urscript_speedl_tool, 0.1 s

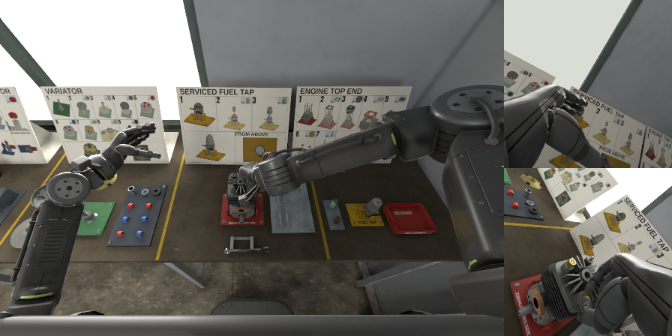R -7 496 303, 0 100 0, -51 0 86, 1, tips 13 29 91, 15 48 92, 6 38 53, -8 36 47, -18 35 43. L -255 378 376, 90 22 38, 35 17 -92, 81, tips 13 10 103, 18 -89 104, 3 -89 105, -11 -90 102, -24 -88 86. Base. Head 0 53. Camera 676, 0 80 60, 100 0 0

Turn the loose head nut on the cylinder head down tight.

speedl(in_tool([0.004, 0.001, 0.002, 0.00, 0.00, 0.00]), a=5) # right
rq_move(244) # right
set_thumb([0.000, 0.000, 0.000]) # right
set_index([-0.002, 0.014, 0.000]) # right
set_middle([0.000, 0.000, 0.000]) # right
set_ring([0.000, 0.000, 0.000]) # right
set_little([0.000, 0.000, 0.000]) # right
speedl(in_tool([0.000, 0.000, 0.000, 0.00, 0.00, 0.00]), a=5) # left
rq_move(0) # left
set_thumb([0.000, 0.000, 0.000]) # left
set_index([0.000, 0.000, 0.000]) # left
set_middle([0.000, 0.000, 0.000]) # left
set_ring([0.000, 0.000, 0.000]) # left
set_little([0.000, 0.000, 0.000]) # left
set_base([0.000, 0.000, 0.00])
set_head([0.00, 0.00])
